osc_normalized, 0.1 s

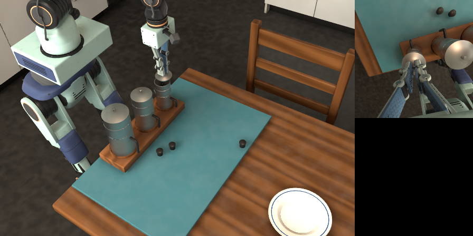R 358 126 220, 0 0 -100, 0 -100 0, 6. Base. Camera 1032 -655 1090, -43 53 -74, 82 57 -7

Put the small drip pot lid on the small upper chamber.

[-0.017, 0.000, -0.016, 0.000, 0.000, 0.000, 1.00, 0.000, 0.000, 0.000]
